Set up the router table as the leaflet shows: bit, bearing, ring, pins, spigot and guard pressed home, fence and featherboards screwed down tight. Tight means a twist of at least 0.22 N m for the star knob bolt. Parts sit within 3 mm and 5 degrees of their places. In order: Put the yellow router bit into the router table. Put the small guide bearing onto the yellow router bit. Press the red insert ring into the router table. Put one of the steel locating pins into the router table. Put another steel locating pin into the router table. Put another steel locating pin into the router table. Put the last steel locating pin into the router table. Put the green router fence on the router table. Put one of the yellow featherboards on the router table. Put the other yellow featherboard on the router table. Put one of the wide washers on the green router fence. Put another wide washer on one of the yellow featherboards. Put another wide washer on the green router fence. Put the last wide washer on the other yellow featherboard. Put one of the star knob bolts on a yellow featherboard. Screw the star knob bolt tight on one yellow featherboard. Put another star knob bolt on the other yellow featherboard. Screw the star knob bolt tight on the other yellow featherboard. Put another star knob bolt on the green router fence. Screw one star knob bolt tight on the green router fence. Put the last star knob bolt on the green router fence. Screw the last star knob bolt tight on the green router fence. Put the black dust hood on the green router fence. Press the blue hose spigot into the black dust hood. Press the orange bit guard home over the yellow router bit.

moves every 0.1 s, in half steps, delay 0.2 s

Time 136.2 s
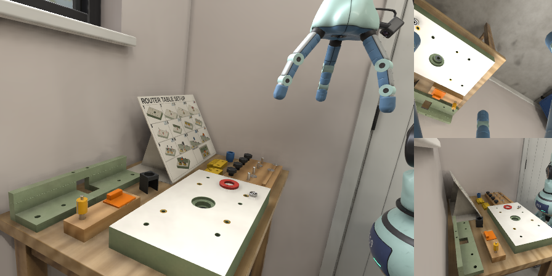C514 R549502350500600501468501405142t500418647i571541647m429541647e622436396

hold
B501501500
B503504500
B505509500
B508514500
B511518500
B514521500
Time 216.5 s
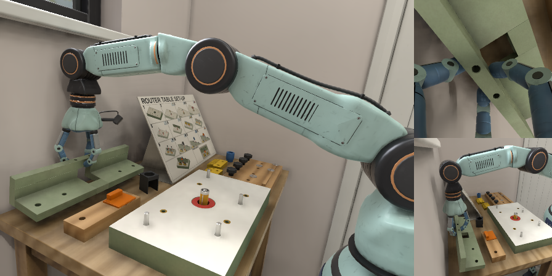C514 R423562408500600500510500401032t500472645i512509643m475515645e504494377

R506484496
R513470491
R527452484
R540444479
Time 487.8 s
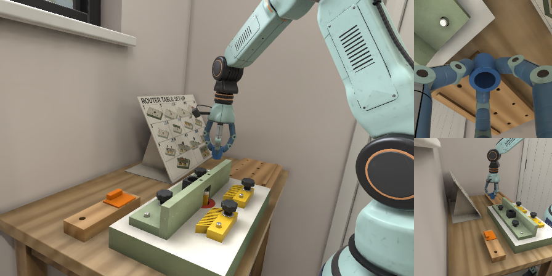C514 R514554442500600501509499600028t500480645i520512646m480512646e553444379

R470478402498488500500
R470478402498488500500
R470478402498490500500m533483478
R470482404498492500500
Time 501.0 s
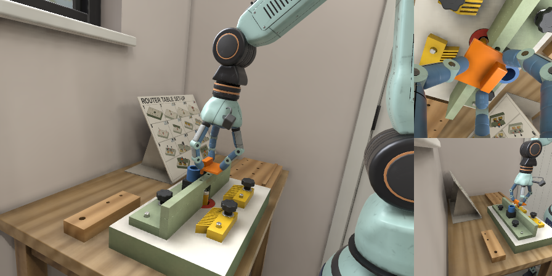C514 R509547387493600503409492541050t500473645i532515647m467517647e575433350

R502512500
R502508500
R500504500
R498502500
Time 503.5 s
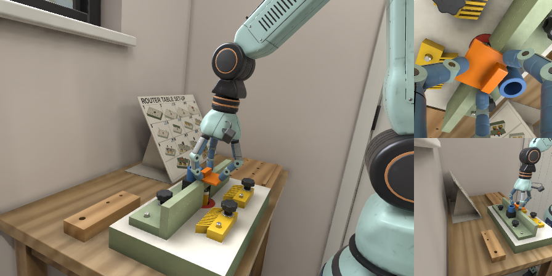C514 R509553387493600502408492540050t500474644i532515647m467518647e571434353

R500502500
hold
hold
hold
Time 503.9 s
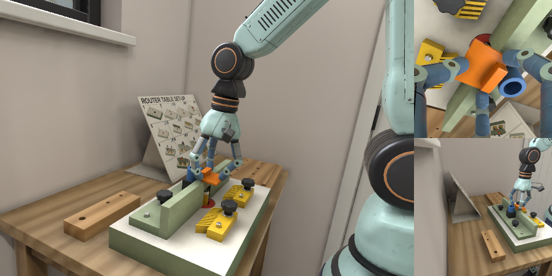C514 R509553387493600502409493540050t500473645i532515647m467518647e571434353

hold
R500502500498498500500t500505498i483494494m517491494
Rt500490502i498502499m503500499
R502502500t500474502i513512500m487509500
R502502500t500469502i518514500m483512500
Rt500469501i519514500m482511500
Rt500488499i510506499m490506499
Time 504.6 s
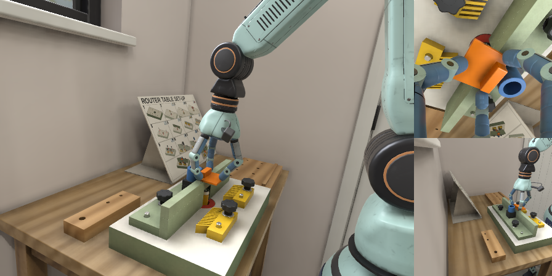C514 R509553387494600502408493539056t500468645i533517646m467518647e571434353

Rt500498500
hold
R500496500
R500490500
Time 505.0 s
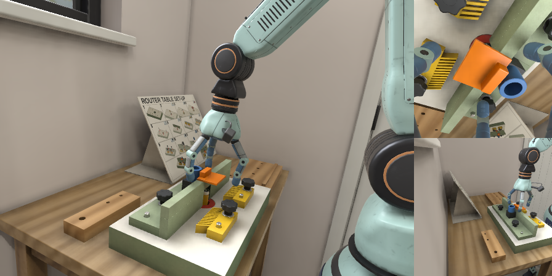C514 R509553387493600501408493539101t500441646i550529646m450529646e571434353

R500474500
R502454500500500498500
R514432499500500496500
R532416497497500492500
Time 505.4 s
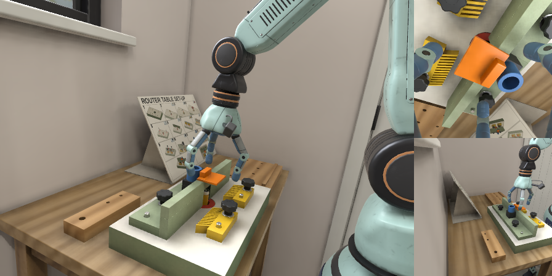C514 R509549387493600501408493539100t500442647i550529646m449529646e572433352

R546418498497500492500
R552430498499500492500
R546448496
R534466497500500496500
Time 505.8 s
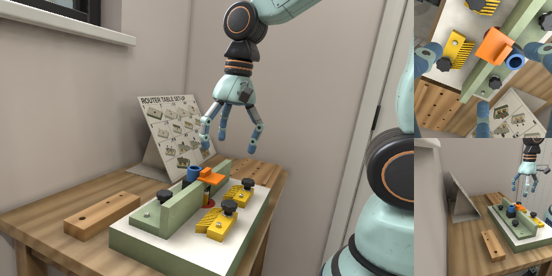C514 R517532386497600500408497539100t500442647i550529646m449529646e584432345

R520484500
R506494502
hold
hold
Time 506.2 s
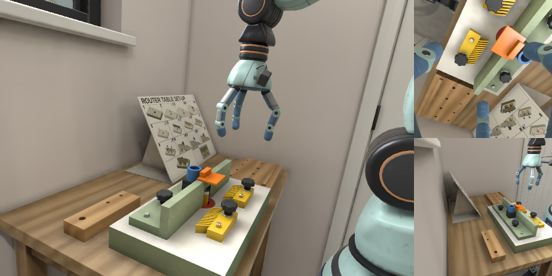C514 R523525386499600500408499539100t500442647i550529646m449529646e591432339

hold
hold
hold
hold
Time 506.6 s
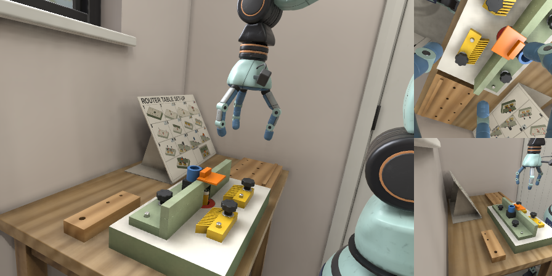C514 R523525386500600500408500539100t500442647i550529646m449529646e591432340

hold
hold
hold
hold
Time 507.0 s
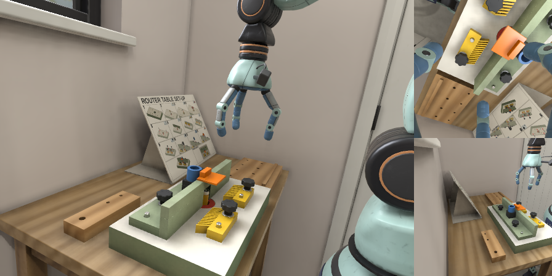C514 R523525386500600500408500539100t500442647i550529646m449529646e591432340

done
